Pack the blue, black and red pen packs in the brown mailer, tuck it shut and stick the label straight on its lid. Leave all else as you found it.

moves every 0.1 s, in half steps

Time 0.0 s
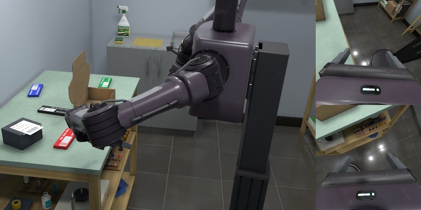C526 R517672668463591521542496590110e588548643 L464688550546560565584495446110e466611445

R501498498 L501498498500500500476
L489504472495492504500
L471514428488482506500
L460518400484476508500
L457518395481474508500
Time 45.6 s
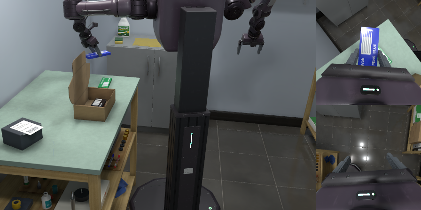C526 R635657760501591542600496505110e646534686 L413670767538586534567500426056e402587673

B499500511
B498499519
B498499528
B497500536
B497500543
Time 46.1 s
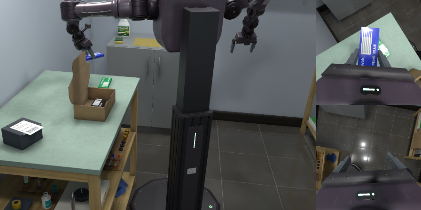C526 R624658769497591542599496515110e643534695 L403670753534586537574500433056e402587661

B496499550
B496498557
B495499562
B495499567
B494498572
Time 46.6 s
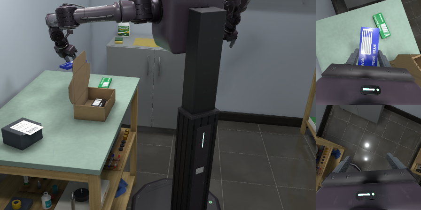C526 R596657784487591540592496538110e633534716 L385670717524586544588500452056e405587629

B494498576
B494499578
B494499580
B494498580
B494498580
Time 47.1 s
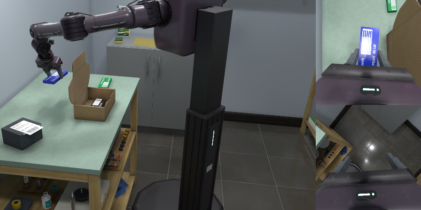C526 R556657794476591535577496564110e612534740 L375671666510586550598500481056e421587588

B494498580
B494498578
B494498575
B494499572
B495499568
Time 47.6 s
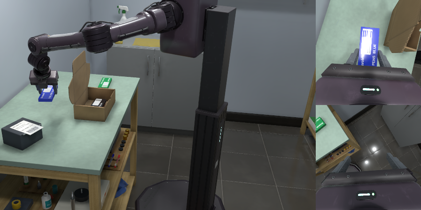C526 R517657791467591526555496584110e586534756 L381670617495586550599500510056e447587555

B495499562
B496499557
B496499551
B497499544
B497499536
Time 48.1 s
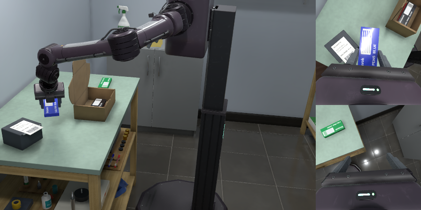C526 R492657783462591519537496593110e565534762 L392670585485586548595500530056e471587537

B498499528
B498500520
B499500511
hold
hold
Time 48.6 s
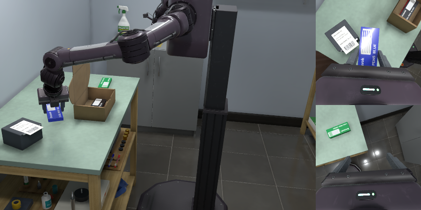C526 R486657780461591517532496595110e558534764 L397670578483586548594500535056e480587532

L533496537500508500500
L565494570500514500500
L579494579500516500500
L578494581500516500500
L571498587500518500500
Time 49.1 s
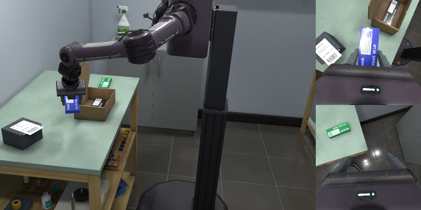C526 R486657780461591517532496595110e558534763 L413670597489587549598500522056e484586530

L563502588500518500500
L552506594500516500500
L542512598500516500500
L532518600502516500500
L522520602502514500500e441522547
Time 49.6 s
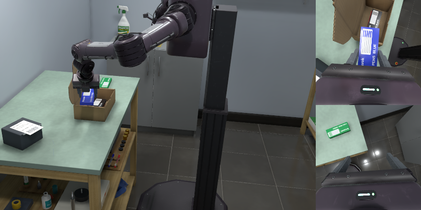C526 R486657781461591517532496595110e558534764 L425673624497586550600500506056e477591535

L516524601500514500500
L510526602500514500500
L510528602500514500500
L510526602500514502500
L510526600500512502500
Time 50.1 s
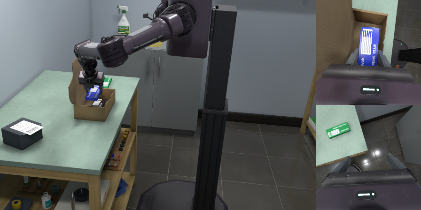C526 R486658781461591517532496595110e558534763 L427680650503587550600500494056e460599553

L509524592500512502500
L506514556
L503502516500502500500
hold
hold
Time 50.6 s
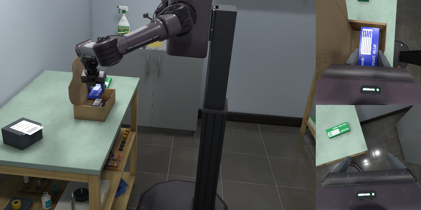C526 R486657781461591517532496595110e559534763 L427684663506587549599500488056e455602564

hold
hold
L502498498
L501498496
L501498494
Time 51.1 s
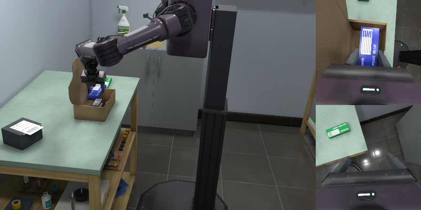C526 R486658781461591517532496595110e559534763 L427684663506587549599500488056e455602564

hold
hold
hold
L500532502
L499564504
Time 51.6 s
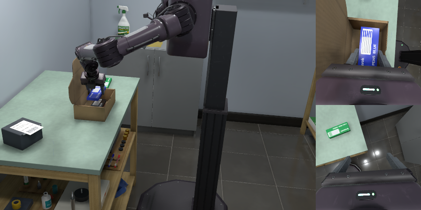C526 R486657781461591517532496595110e559534763 L427689663506587549599500488056e455603565

L499572504500498500500
L499564504
L502544500
L504524497500500502520
hold
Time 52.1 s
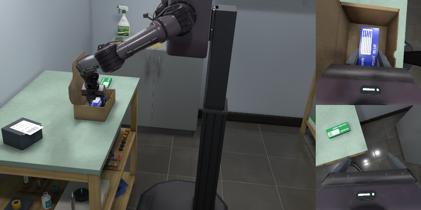C526 R486658781461591517532496595110e559534763 L427702664505587550599500489056e456610570

L502502498
hold
hold
hold
hold
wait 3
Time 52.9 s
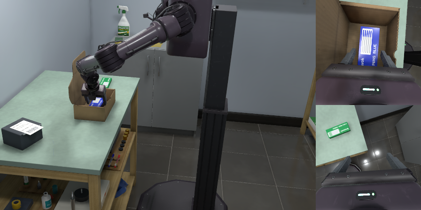C526 R486658781461591517532496595110e559534763 L427702664505587549599500489076e456610570

L502498498
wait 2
R465522478500490500460 L502452498
R429544458498480502460 L503406493500500500464
R419542448500474500460 L508396476494500501500
R425524442503468495460 L519408458486500501500
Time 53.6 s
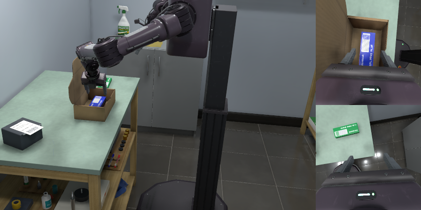C526 R471666772460591510517496599084e553545772 L428684661505588547599500489076e455603564

R438504438505464493460 L527416436480500502500
R450492438504464491463 L532426421476500502500
R454488439506464491500 L529428413472500503500
R455488443506464491500 L515430416470500503500e499440482
R461490450505468493500 L486438431472500503500e487432506
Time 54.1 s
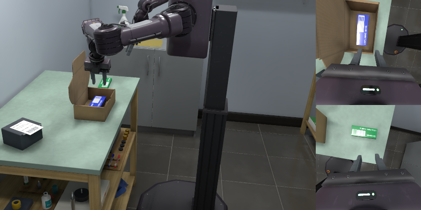C526 R457664756465594502482491598040e546569781 L433664640501597525599501489040e456589555

R466490457505472493500e471676499 L460448446474500501500e480428524
R464490456504472491500e449660487 L438458460476500500500e477426539
R460490446504466491500e419612480 L418468474480500502500e472426558
R457488445506466491500e410552484 L407474482482500501500e474430570
R462488448507470493500e415502493 L414480487486500503500e479440573
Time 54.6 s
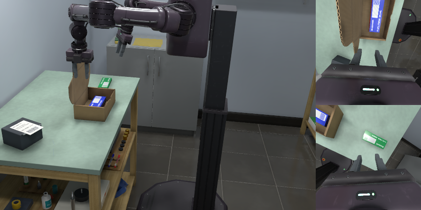C526 R446662742473596497453490588040e531601778 L413655633501600505599500489040e450569566

R467488455505472493500e424476496 L423482490488500502500e485450572
R467488455505472493500e421470492 L450484493490500502500e490470555
R462486450505468493500e414464485 L481490497496500503500e495488527
R458486447507466493500e409460478
R456486445506466491500e409464470
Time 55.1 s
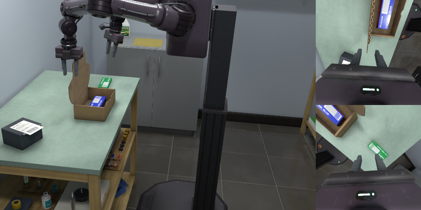C526 R435659729481598495428490569040e509591775 L403653632500600500599500489040e448561576

R455486443506464491500e410462461
R455486443506464491500e415464454
R456486447506464491500e415464446
R458488447504464491500e420464441
R457488445505464493500e427462434 Le497502509
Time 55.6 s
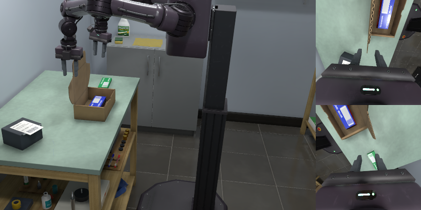C526 R423656716492600496410494543040e487581763 L403653632500600500599500489040e448562576

R457486443505464493500e430454425
R457486445506464491500e432452417 Le497504507
R456488445506464491500e438452405
R469490461505474495500e458470426
R487490482e481486465
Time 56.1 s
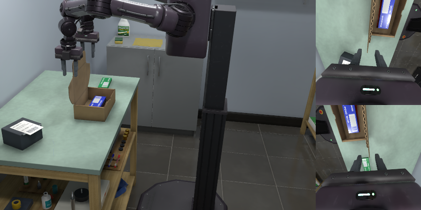C526 R411653701500600500401500511040e472569742 L403653631500600500599500489040e448562576

R502498500
R505500505498500500500
R505500503
L502500500
hold
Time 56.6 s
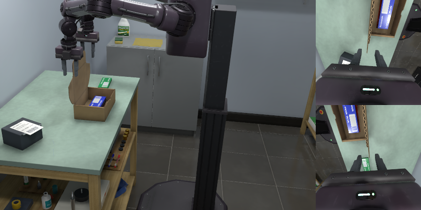C526 R411653702500600500401500511040e472569742 L403653632500600500599500489040e448561576

R504498497
R506498497 L504500499
L504500499
hold
hold
R502534500e491502483 L500534502500502500500
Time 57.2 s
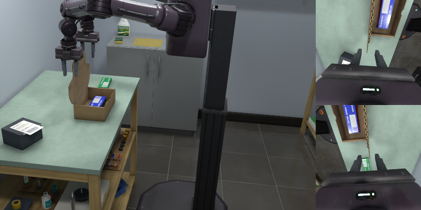C526 R411653701500600500401500511040e472569742 L403653631500600500599500489040e448562576

R500564500502502500500e488508478 L498564502
R498558502e488512480 L498560502
R500536500e491510485 L500536502500502500500
R504516499e494508491 L504516501
Re497504494
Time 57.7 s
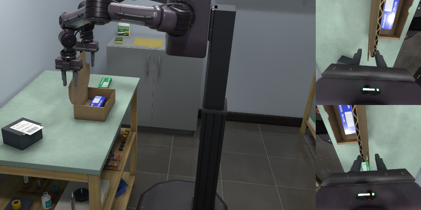C526 R411666701500600501401500512040e470570739 L402666632500600500599500488040e446568578

hold
R504498501500500500460 L504496499500500500460
L502498500
hold
hold
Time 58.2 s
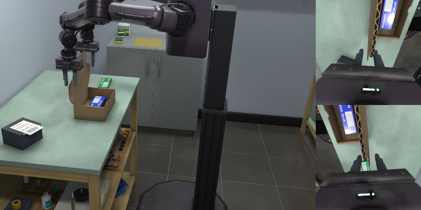C526 R411665701500600500401500512040e470570739 L403666632500600500599500488030e447568578

hold
hold
hold
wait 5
R504498501 L504496501
hold
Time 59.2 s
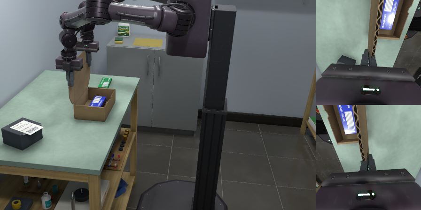C526 R411665701500600500401500512002e470570739 L403666632500600500599500488002e447568578

L504496501
R504498501
hold
R504498501500502500500 L504498501500498500500
R508498499500514500500 L508498501500486500500
R512498498500528500500 L512498500500472500500
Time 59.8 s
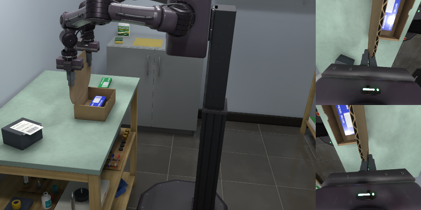C526 R412665701500600500402500519002e470571740 L404665632500600500600500495002e447568578

R513498496500536500500 L514498499500464500500
R513498496500538500500e500502500 L514496501500462500500
R515498495500538502500e500494498 L514498501500462502500
R515498495500536502500e503494504 L517498503500464502500
R515498493498536502500 L517498503500464502500
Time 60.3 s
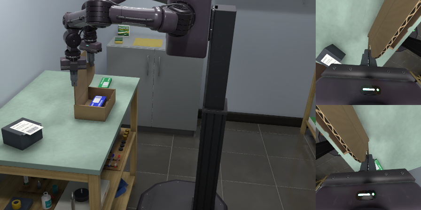C526 R415665700499600501413499549002e471570742 L407665632499600500596501527002e447570575

R515500493498538502500 L515498503500462502500
R513500492498538502500e500498500 L513498506500462502500e499492506
R513500492498536502500e499492496 L515498505502462502500e499488506
R513498492499536504500 L515498505502464502500
R514500489499538504500 L516500507503464504500
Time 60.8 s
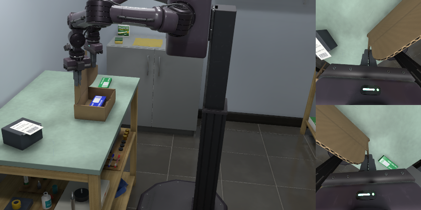C526 R418666698496600501438497579002e473570744 L410665634496600500579503561002e448569574

R512500490499538504500 L516500507503464504500
R512500490499536504500 L516500507503464504500
R512500490497536505500 L516500509503464504500
R512502490497536505500 L514500510503462504500
R510500488497536507500 L514500510505464503500
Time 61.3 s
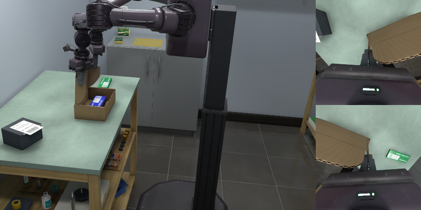C526 R421666695492600501469497595002e473573746 L414666636492600501552504585002e448572572

R510500488497536507500 L514500510505464505500
R510502488497536507500 L514500510505464505500
R510502488497536507500 L514502510505464505500
R510504488496534509500 L514502510505466507500
R512504488496534511500 L514504510506466509500
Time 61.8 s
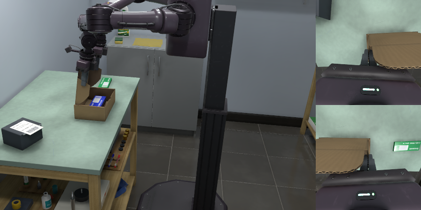C526 R423667692486599502503499600002e474576747 L417667638485599501521502598002e448575571

R516506489497530517500 L518506509509470515500
R523510490498524523500 L525510506510476521500e502508489
R529516491499516531500 L531516503509484529500
R531520492502508534500 L532520498506492533500
R531524494504502534500 L532522496506498533500
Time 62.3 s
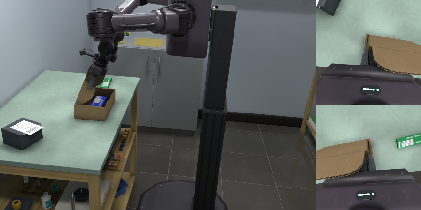C526 R429671690460591505520503598002e477580752 L423671639459591504504497600002e449578568

R530526495504500536500 L530526497506500535500e505538495
R526528495504500536500 L526528497504500536500
R524530496504500536500 L526530497504500534500
R522532496504498536500 L524532500504502534500
R522532496506498535500 L522534500504502536500
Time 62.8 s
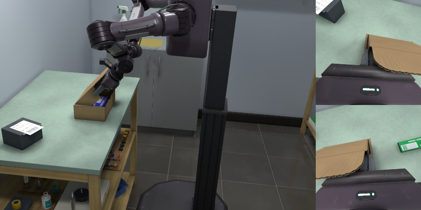C526 R435679689433574508518506598002e479588753 L429678639433574508505494600002e449588570

R522532496508498533500 L522534498502502534500
R518534497508498533500 L520534496500502535500
R512536500508498533500 L513536496500504535500
R508534501508498533522 L509536496500504535522
R506522499506498521500 L508522499500502522500
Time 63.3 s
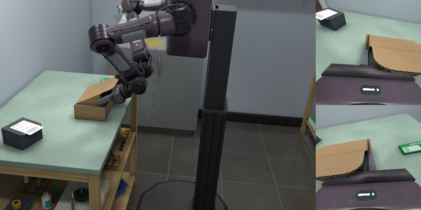C526 R439689689411544511515505599002e467590730 L433688638411544510509495599002e446597588

hold
hold
L502500502
hold
hold
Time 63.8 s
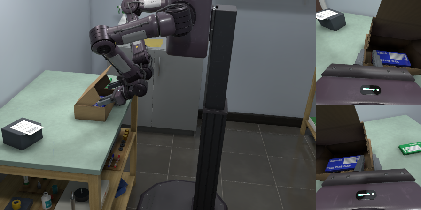C526 R439689689411544511515505599024e467592728 L433689638411544510509496599024e447598589

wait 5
R500500500 L500500500
hold
hold
L502498500
hold
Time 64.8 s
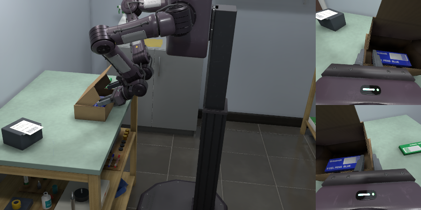C526 R439689689411544511515504599024e467592728 L433689638411544511510496599024e446598590

R512492498500500498500 L509498496499500496500
R534476496499500496500 L525496491498500488500
R543466513499500494500 L526492473499498484500
R535468549499500494500e508468533 L509490437499496484500
R519472574499502494540e504464524 L494486420499492486540
